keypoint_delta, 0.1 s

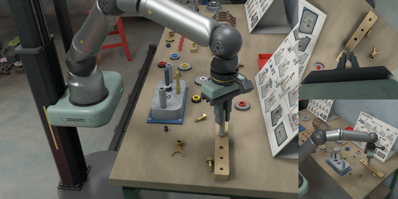R 152 555 730, 0 100 0, -87 0 -49, 14. Camera 638, -5 55 84, 100 9 0

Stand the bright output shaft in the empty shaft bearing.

R500495500488500493512500507
